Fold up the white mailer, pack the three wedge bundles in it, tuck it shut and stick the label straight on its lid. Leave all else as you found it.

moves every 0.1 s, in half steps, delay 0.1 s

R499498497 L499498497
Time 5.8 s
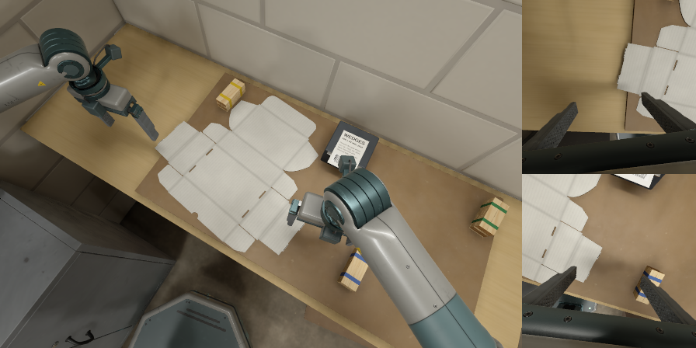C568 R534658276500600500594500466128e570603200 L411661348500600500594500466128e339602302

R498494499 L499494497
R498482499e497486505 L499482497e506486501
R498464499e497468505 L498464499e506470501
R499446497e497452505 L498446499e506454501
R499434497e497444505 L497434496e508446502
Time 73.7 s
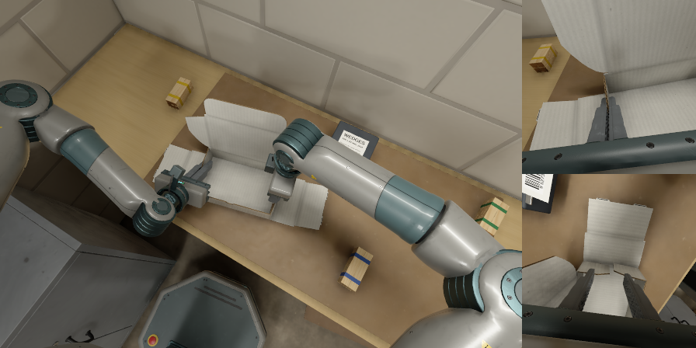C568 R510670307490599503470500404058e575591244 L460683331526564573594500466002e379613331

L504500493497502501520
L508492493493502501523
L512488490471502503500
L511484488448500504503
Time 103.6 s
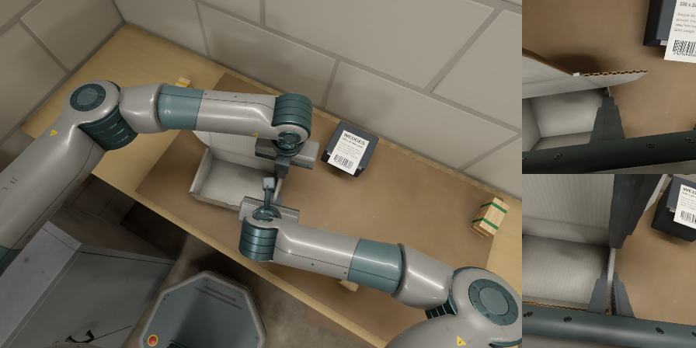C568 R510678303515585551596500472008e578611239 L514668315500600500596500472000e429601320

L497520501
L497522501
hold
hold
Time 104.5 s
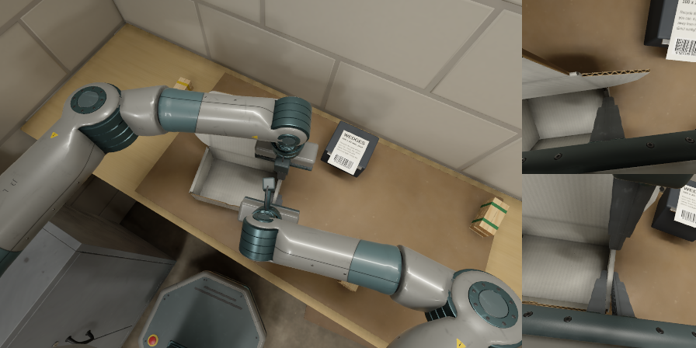C568 R510679303515585551596500472009e578612238 L514669315500600500596500472000e429603319

R498514499 L498548499
R498516499 L498550499
R498516499498500499507
hold
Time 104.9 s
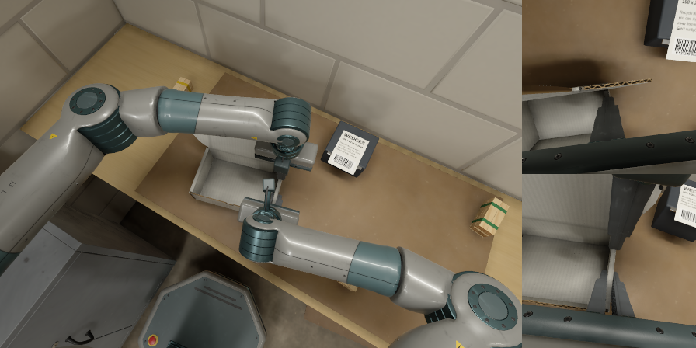C568 R510679303515584552596500472010e578612238 L514669315500600500596500472000e429603319

hold
hold
hold
hold
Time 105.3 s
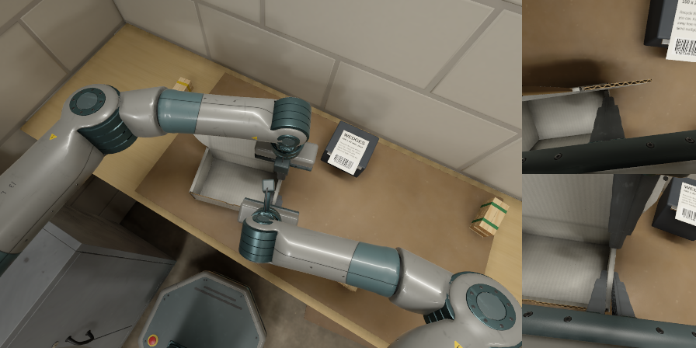C568 R509680303515584552596500472009e578612238 L514669315500600500596500472000e429603319

L498550499
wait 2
R500504500497500501490 L498534499
R500498500 L498516499
L498500499
L498488499
L498484499
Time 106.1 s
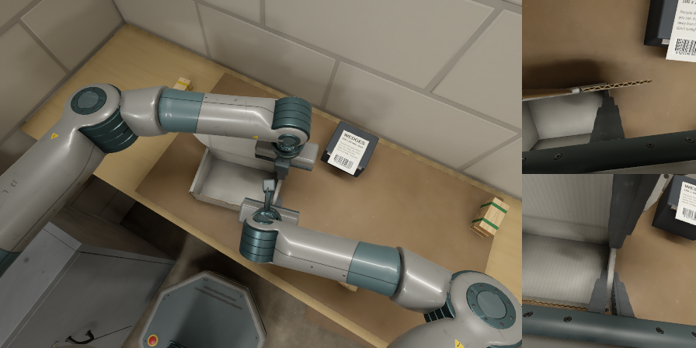C568 R510680303514584552596501472009e578612238 L514669315499600500596500472000e429602319

R498498499
L495488497
L495496497
L496508498
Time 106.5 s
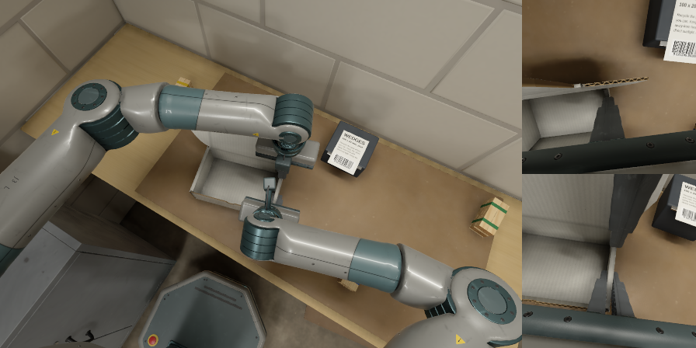C568 R510680303515585551596500472009e578612238 L514667315500600500596500472000e429601320

L498518499
L498524499
L496522498
L496518498
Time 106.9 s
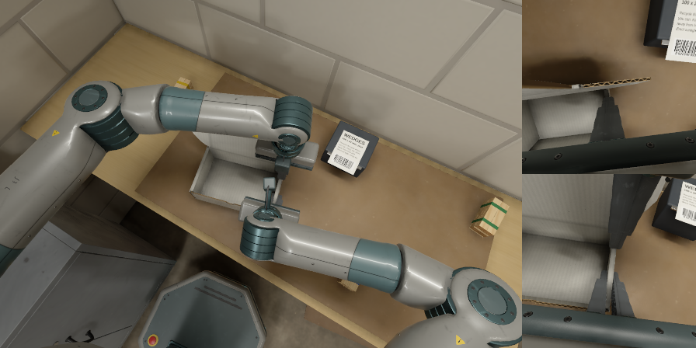C568 R510680303515585551596500472009e578612238 L514669315500600500596500472000e429602320

hold
L497518501
hold
hold
R496498498498500499507 L497526501
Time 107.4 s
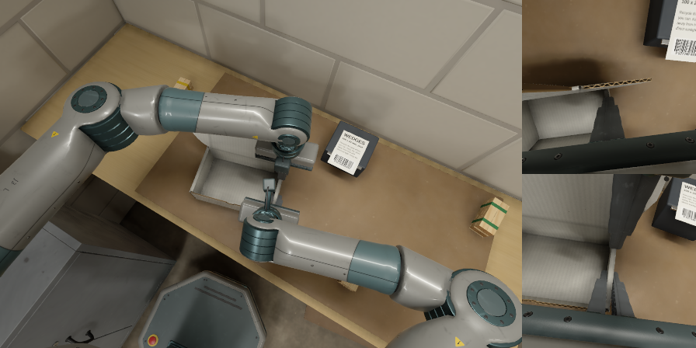C568 R510680303515585551596500472009e578612238 L514669315500600500596500472000e429602319

R496500498 L497532501
L497538501
R498502499 L497544501
R498506499 L497548501500500500500
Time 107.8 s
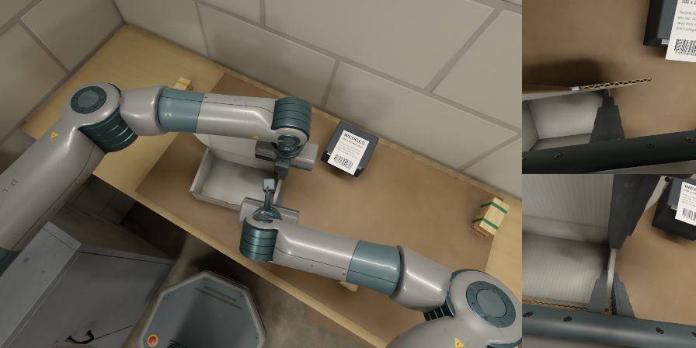C568 R510680303515585551596500472009e578612238 L514669315500600500596500472000e429603319

R498508499 L497550501
hold
hold
hold
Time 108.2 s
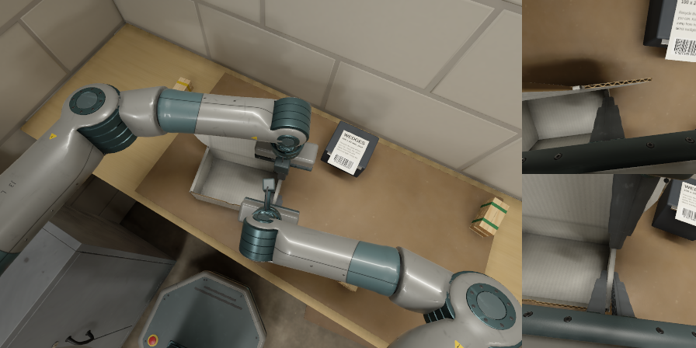C568 R510680303515585551596500472009e578612238 L514669315501600500596500472000e429603319

R498508499500500500490 L497530501
R498508499500500500519 L497508501
R498502499 L497488501
R497490501500500500500 L490466502
R496482498 L452448509
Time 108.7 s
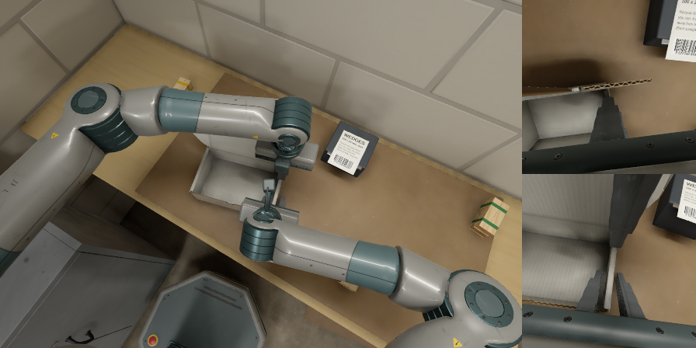C568 R510681303515585551596500472028e578613238 L514669315500600500596500472000e429602319

R496480495 L406434511501500498510
R494462494 L369438517499500497508
R494440499 L353446522498500495515
R498412499499500502500e507438499 L348458522497500492500
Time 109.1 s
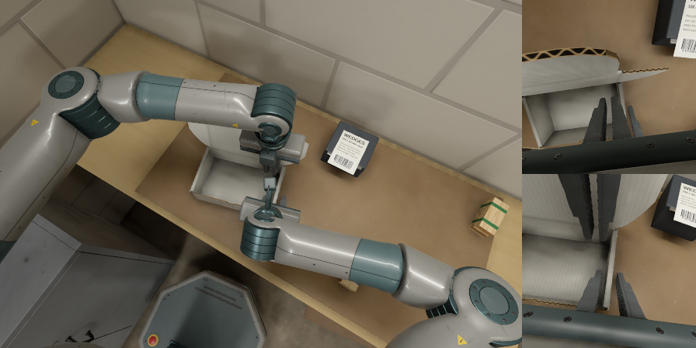C568 R510677303515585551596500472028e578609239 L500660318501600500596499472007e412597327

R506398497495500504520e515422490 L347468519495500488528
R524398488482498517500 L348474514494500486500
R543412478470496532531 L349478513493500483518
R558428472461494545500 L353480513491500482500
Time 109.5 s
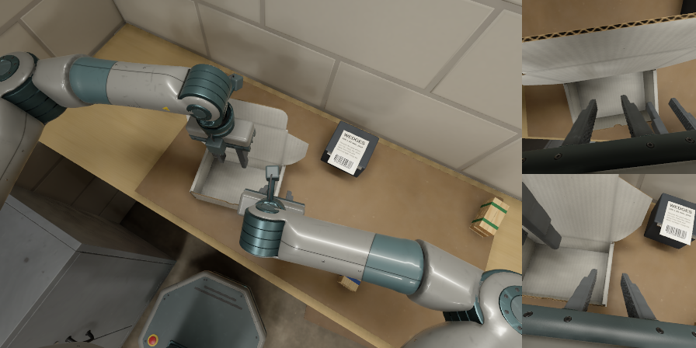C568 R511664302512587548596502472048e580600237 L480655321507600499596493472048e391597331

R562440469459494548509 L363482511493500483509
R552454473465494545500 L387486508494500486500
R538464479471494537500 L415490507497500489500
R523478487 L446494503497500494500
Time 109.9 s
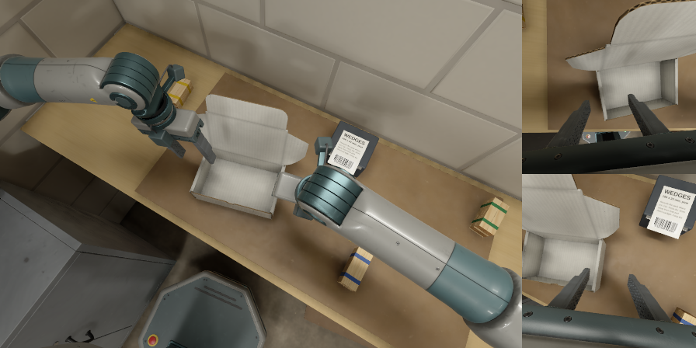C568 R520654298490595528595518473076e589593220 L458652322517598496595482473075e362599331

hold
hold
R499498497499500502500
hold
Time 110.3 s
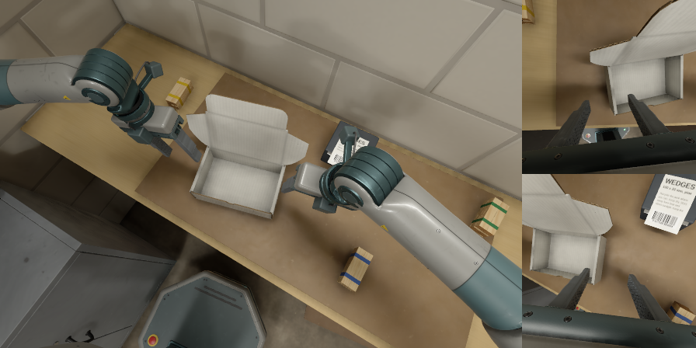C568 R523651297480596521593526473076e590593217 L451651323520598494594479473075e354600329

hold
hold
R517506477497504496500 L480500499498500495490
R537512452492510494500 L460500499497500489473
